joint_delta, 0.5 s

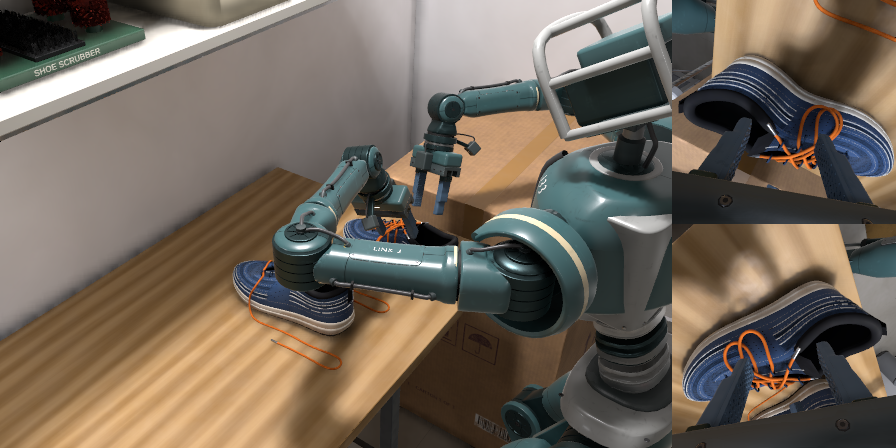R joints 88 38 -88 100 107 -75 -16, 435 -65 136, -14 38 -91, -96 19 22, 63. L joints 90 37 -91 104 105 -69 -6, 427 44 131, -9 -41 -91, 93 29 -22, 62. Torso joints 372. Base. Camera -278 889 919, 59 -56 -57, -70 -71 -3

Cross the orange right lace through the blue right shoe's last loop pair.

R494508495519500522616450 L498508495519496518632451 B500500500
